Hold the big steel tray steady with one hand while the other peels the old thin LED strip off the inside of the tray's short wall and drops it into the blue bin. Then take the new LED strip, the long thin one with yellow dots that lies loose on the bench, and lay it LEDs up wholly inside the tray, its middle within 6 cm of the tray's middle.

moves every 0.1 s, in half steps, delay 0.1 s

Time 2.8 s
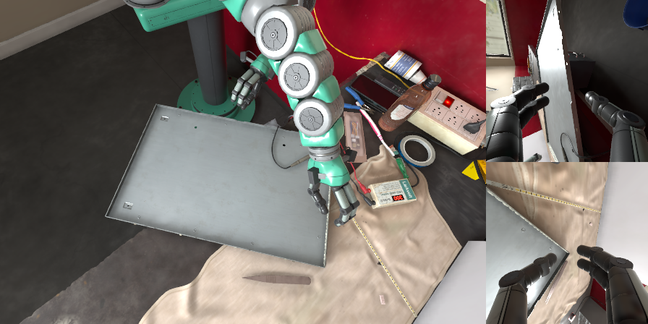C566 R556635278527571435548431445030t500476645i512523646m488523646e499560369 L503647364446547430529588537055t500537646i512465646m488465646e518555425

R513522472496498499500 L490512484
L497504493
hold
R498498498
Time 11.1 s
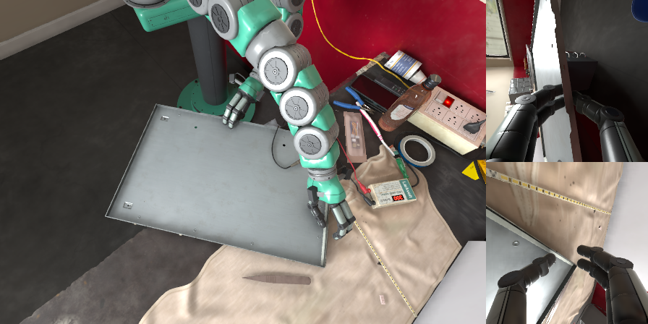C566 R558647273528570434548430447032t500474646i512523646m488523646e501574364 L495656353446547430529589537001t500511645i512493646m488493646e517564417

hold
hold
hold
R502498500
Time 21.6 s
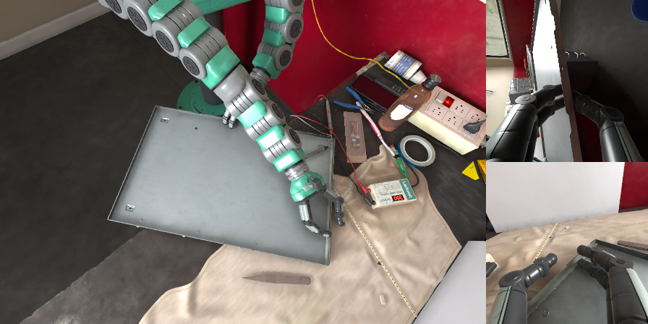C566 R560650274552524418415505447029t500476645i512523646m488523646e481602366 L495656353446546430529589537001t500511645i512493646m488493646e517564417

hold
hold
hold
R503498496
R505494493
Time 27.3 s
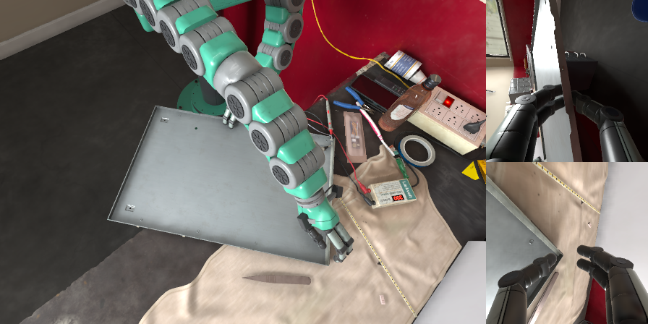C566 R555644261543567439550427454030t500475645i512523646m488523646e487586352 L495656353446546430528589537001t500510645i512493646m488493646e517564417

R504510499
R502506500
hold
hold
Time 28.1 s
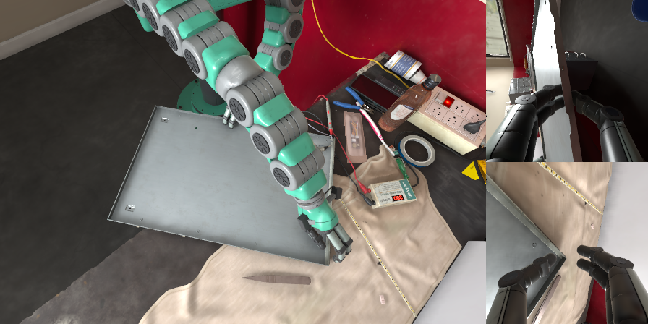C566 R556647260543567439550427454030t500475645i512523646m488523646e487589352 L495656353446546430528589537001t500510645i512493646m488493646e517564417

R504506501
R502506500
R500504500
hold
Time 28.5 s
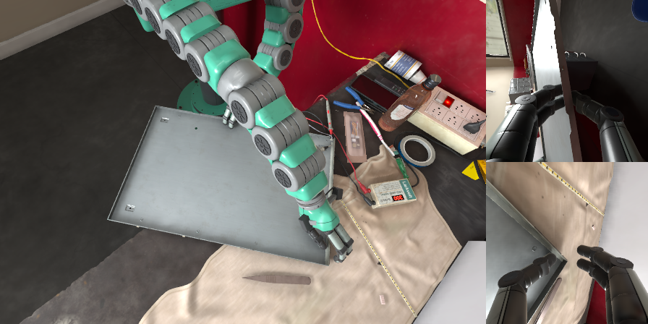C566 R557648261543567439550427454030t500475645i512523646m488523646e488590352 L495656353446546430528589537001t500510645i512493646m488493646e517564417

hold
R502502498
R504502499
R504502499
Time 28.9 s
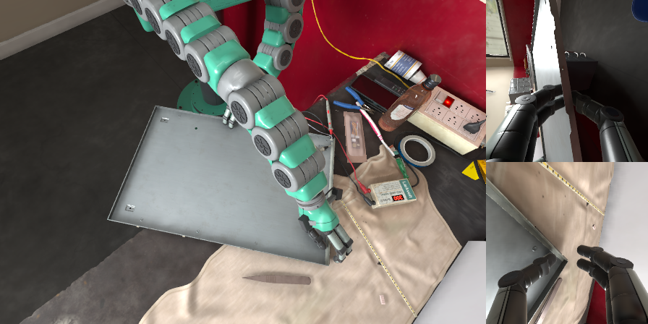C566 R557648260543567439550427454030t500475645i512523646m488523646e488591352 L495656353446546430528589537001t500510645i512493646m488493646e517564417

R502502498
R504502499
Rt500500501
hold
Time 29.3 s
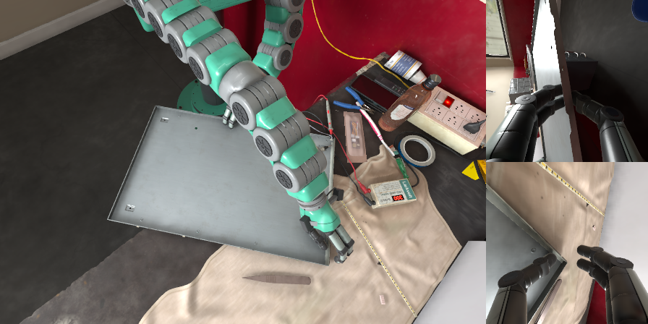C566 R557648260542567439550427454030t500475645i512523646m488523646e489592352 L495656353446546430528589537001t500510645i512493646m488493646e517564417

Rt500501501
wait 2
R504502499t500501500
R506504499
hold
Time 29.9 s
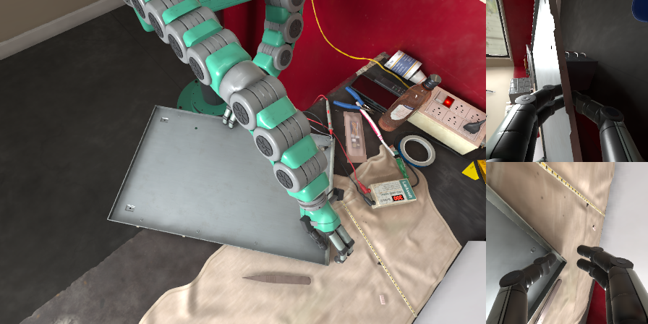C566 R557648260542568440550427453030t500475646i512523646m488523646e489592352 L495656353446546430528589537001t500510645i512493646m488493646e517564417

R508504499
hold
hold
Rt500501499
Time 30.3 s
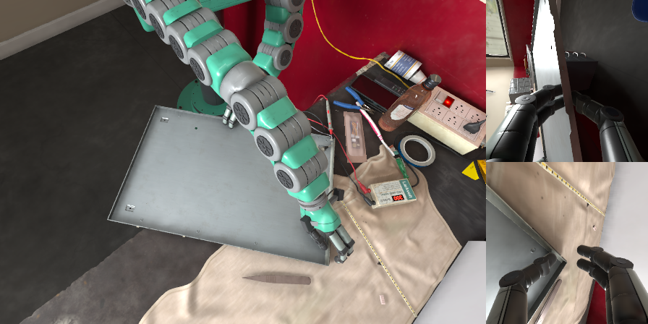C566 R557648260542568440550427453030t500475646i512523646m488523646e489593352 L495656353446546430528589537001t500510645i512493646m488493646e517564417

hold
R506510499t500498501 Lt500490496i500511496m500511496
R500502498t500498501
hold
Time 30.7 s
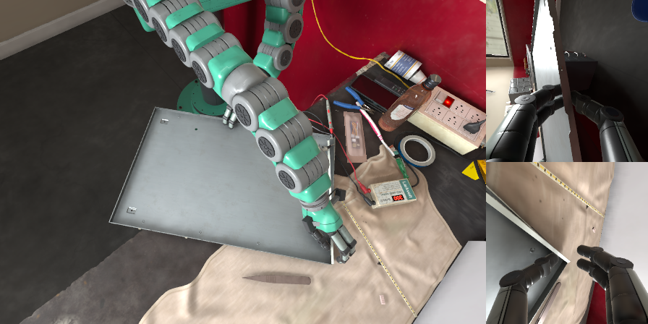C566 R559649260543567440550427454027t500479644i512523646m488523646e490595352 L495656353446546430528589537001t500510645i512492646m488492646e517564417

Rt500496501 Lt500488494i500508496m500508496
hold
Rt500495502
R500500500t500495502
R494498501t500494502
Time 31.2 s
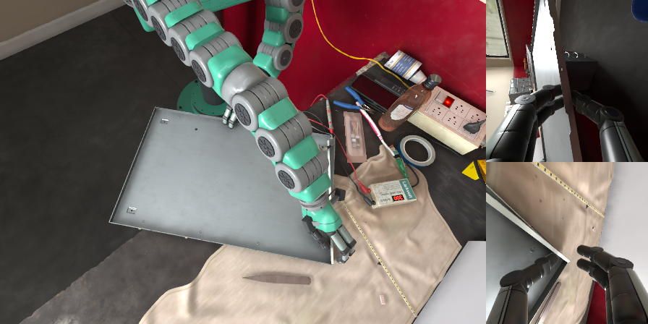C566 R558649260543567439550427454027t500479645i512523646m488523646e490594352 L495656353446547430529589537001t500510645i512493646m488493646e517564417

R483498503
R481488507t500494501
R487476514t500495501
R501468529502502502500
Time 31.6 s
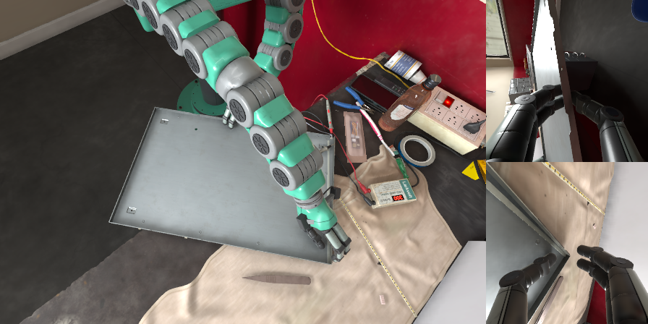C566 R555647261543567439549426454032t500474646i512523646m488523646e487588352 L495656353446547430529589537001t500510645i512493646m488492646e517564417

R510480546505504507500t500502499 Li500507497m500508497
R522484564506508511500
R533492583508512513500t500503499
R536492587508512513500t500502500
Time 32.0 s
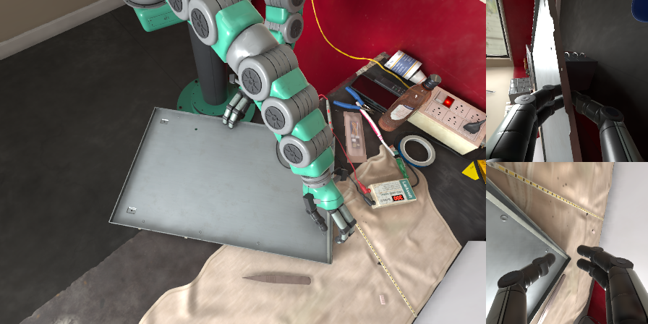C566 R558643273537570439551430450031t500474646i512523646m488523646e493574359 L495656353446547430529589537001t500510645i512493646m488492646e517564417

R533496581508512513500
R528498563506510511500
R521504544505506509500
R514508525503504507500
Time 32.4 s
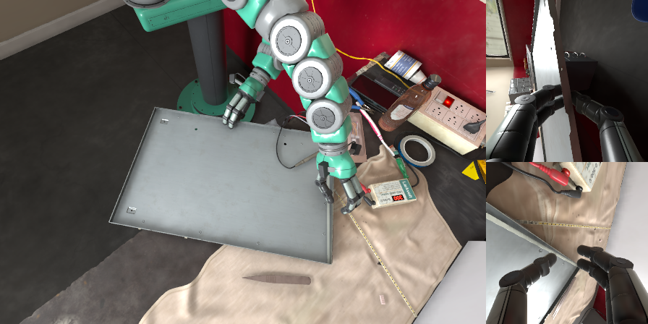C566 R564642288527575440552436443030t500476646i512523646m488523646e505565372 L495656353446547430529589537001t500510645i512493646m488492646e517564417

R511512510
R506512503
hold
hold
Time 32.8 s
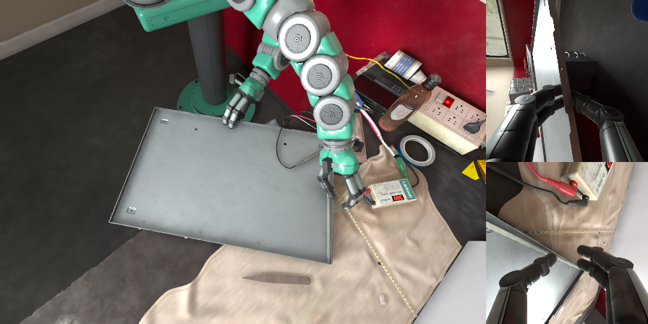C566 R566645291524576440553438442030t500476646i512523646m488523646e507566373 L495656353446547430529589537001t500510645i512493646m488492646e517564417

hold
R500504500
R500510500
R500510500
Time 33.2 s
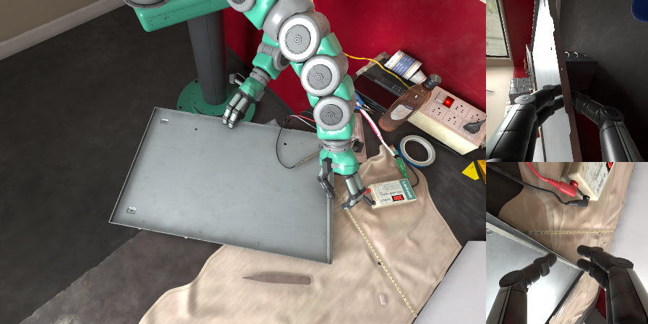C566 R566645290524576440553438442030t500476646i512523646m488523646e508567373 L495656353446547430529589537001t500510645i512493646m488492646e517564417

R500506500 Lt500487493i500506498m500507497
hold
hold
hold
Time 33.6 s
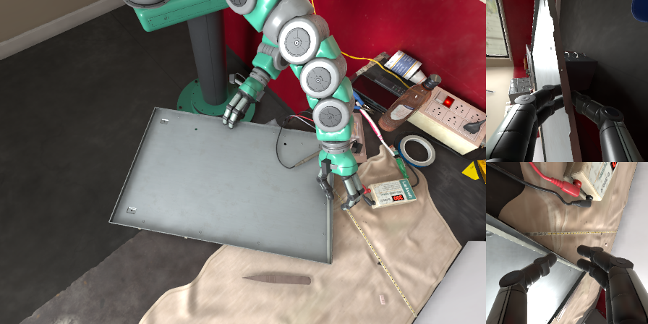C566 R566646291524576440553438442030t500476646i512523646m488523646e508568373 L495656353446547430529589537001t500510645i512492646m488492646e517564417

R500504500
R500506500
hold
hold
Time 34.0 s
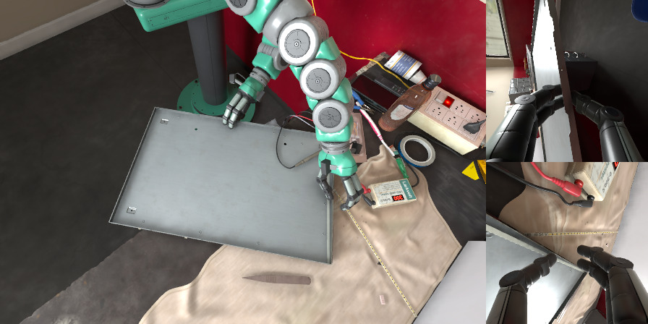C566 R566647291524576440553438442030t500476646i512523646m488523646e508568373 L495656353446547430529589537001t500510644i512492646m488492646e517564417

hold
R500504500
R500506500
R500506500
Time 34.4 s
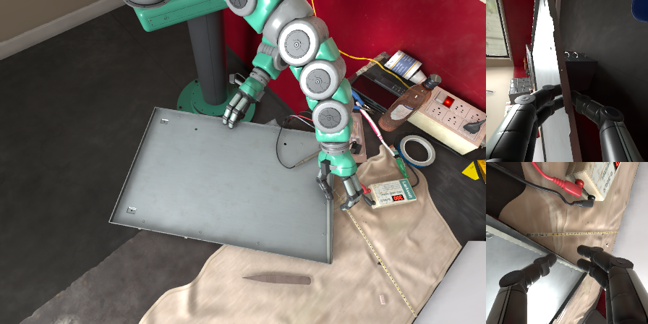C566 R566648291524576440553438442030t500476646i512523646m488523646e508568373 L495656353446547430529589537001t500510644i512492646m488492646e517564417

hold
hold
hold
R500502500
R498502500
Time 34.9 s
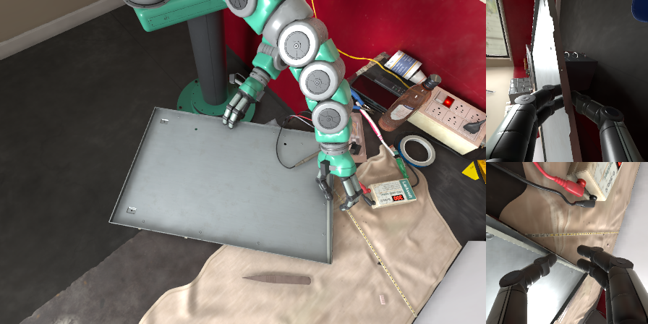C566 R566648291524576440553438442030t500476646i512523646m488523646e508569373 L495656353446547430529589537001t500510644i512492646m488492646e517564417

R496502499
R492500501t500499500
R489500502
R488502502
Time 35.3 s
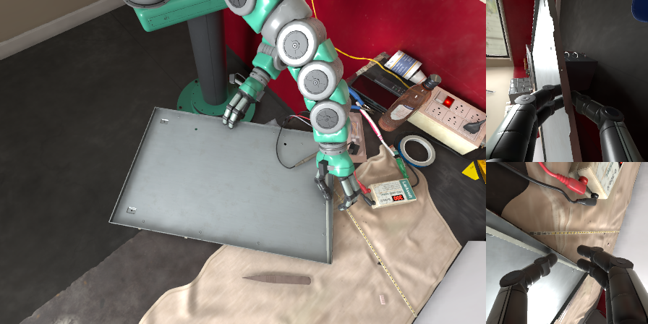C566 R564648291524576440553438442029t500476645i512523646m488523646e507568373 L495656353446547430529589537001t500510644i512492646m488492646e517564417

R485504504
R483504503
R488502502
hold
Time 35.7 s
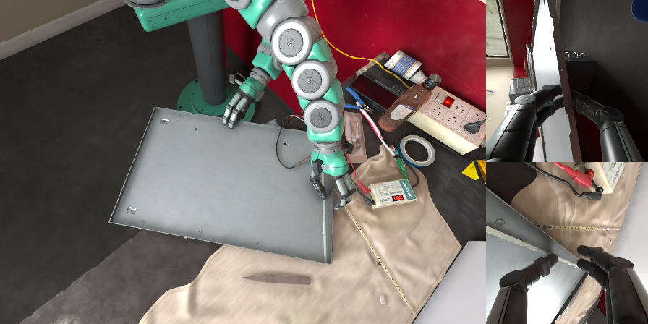C566 R561649291525576440553438442028t500478645i512523646m488523646e506566374 L495656353446546430529589537001t500510644i512492646m488492646e517564417

R498500500t500497501
hold
Rt500496501
R498500500
R494502501
R486502502t500496501
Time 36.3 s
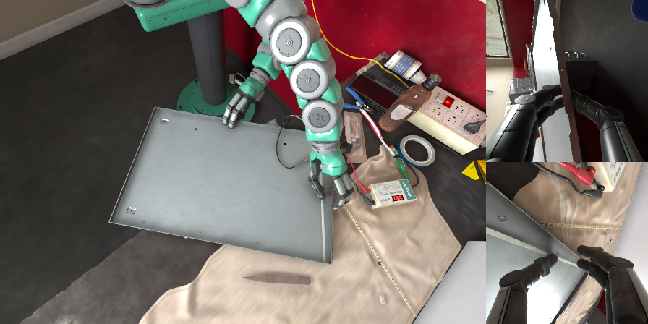C566 R561649291524576440553438442029t500477645i512523646m488523646e506565374 L495656353446547430529589537001t500510644i512492646m488492646e517564417

R479502505
R475502504t500495501
R475502504
R473502504
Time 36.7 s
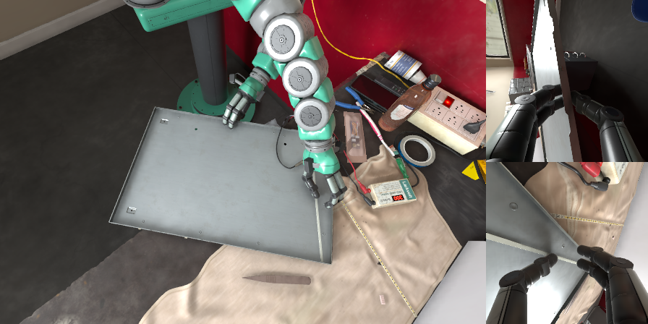C566 R556649292525576440553438442029t500477645i512523646m488523646e504563375 L495656353446546430529589537001t500510644i512492646m488492646e517564417

R473504506 Lt500487493m500506498
R477504504t500495502
R483500503
R490500500
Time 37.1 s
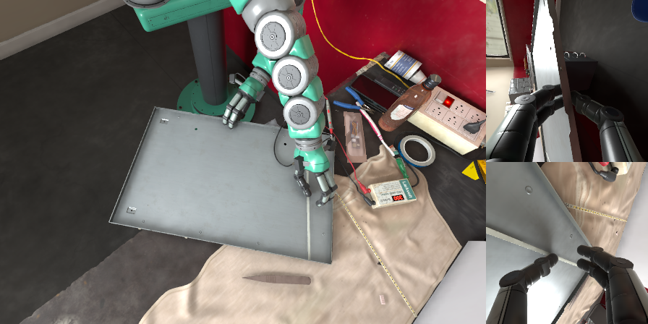C566 R551649293525576440553438442028t500478645i512523646m488523646e502560376 L495656353446546430529589537001t500510644i512492646m488492646e517564417

R494500499
R498502500
Rt500493501
hold
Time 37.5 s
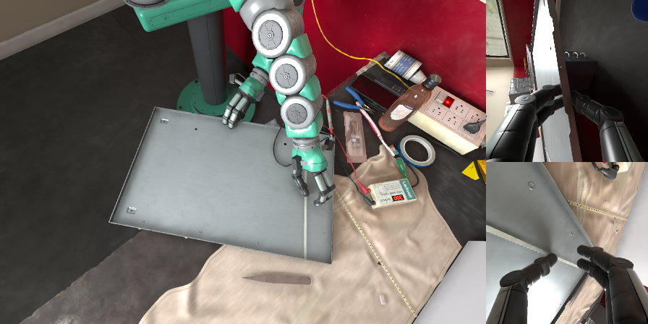C566 R550649293525576440553438442029t500477646i512523646m488523646e501559376 L495656353446546430529589537001t500510644i512492646m488492646e517564417

R500500500
R500490502
R502478502502496502500
R501472504505490505500t500497501
R498476510509486510500t500503499
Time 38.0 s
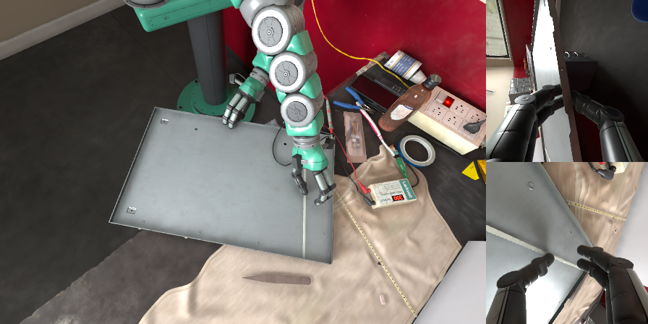C566 R550646294525577441554438443035t500471646i512523646m488523646e501557376 L495656353446547430529589537001t500510644i512492646m488492646e517564417

R500480514512480514500t500505499
R499482516513476516500
R497482518515476517500
R499480518513476516500
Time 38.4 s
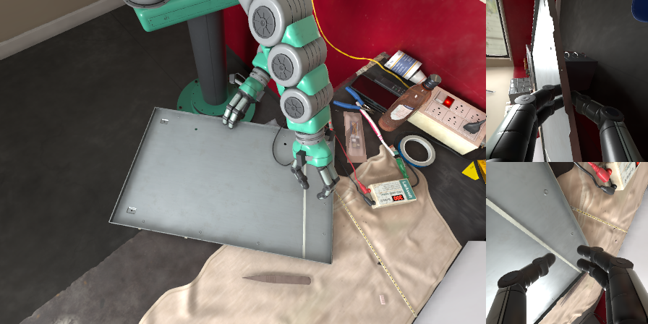C566 R549642297525583451567448447031t500475646i512523646m488523646e499551374 L495656353446547430529589537001t500510644i512492646m488492646e517564417

R497480516514478514500t500501500
R500484514512480512500
R498486510511484510500
R499492506507490507500
